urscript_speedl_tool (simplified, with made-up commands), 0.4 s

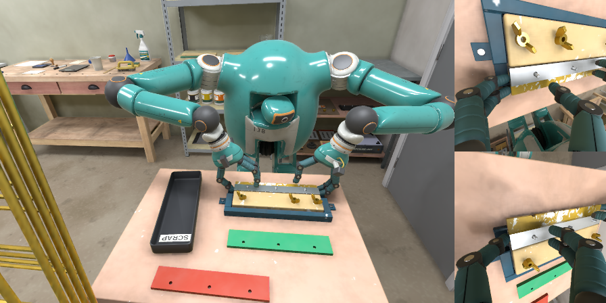R 31 485 579, 41 91 -5, 90 -42 -11, 63, tips 0 -42 146, 12 38 146, -12 38 147. L 226 487 573, -40 91 7, -90 -41 16, 62, tips 0 39 145, 12 -40 146, -12 -40 147. Base. Camera 525, -2 53 85, 100 4 0

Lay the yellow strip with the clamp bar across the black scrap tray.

right: speedl(in_tool([0.000, 0.005, -0.005, 0.00, 0.00, 0.00]), a=5)
right: rq_move(159)
right: set_thumb([0.000, 0.008, -0.002])
right: set_index([0.000, 0.000, 0.000])
right: set_middle([0.000, 0.000, 0.000])
left: speedl(in_tool([0.000, 0.004, -0.007, 0.00, 0.00, -0.01]), a=5)
left: rq_move(160)
left: set_thumb([0.000, 0.000, 0.000])
left: set_index([0.000, 0.006, 0.001])
left: set_middle([0.000, 0.006, 0.000])
set_base([0.000, 0.000, 0.000])
